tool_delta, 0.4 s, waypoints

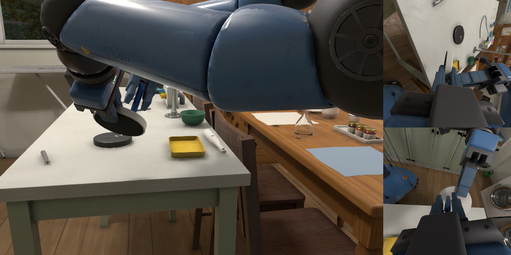R -100 110 618, -10 58 -81, -86 -46 -23, 23. L -141 123 574, -3 65 76, 22 -74 64, 15. Camera 266, 0 26 97, 100 0 0

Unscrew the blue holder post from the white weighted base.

R500502501475500595500 L499502497499500500485
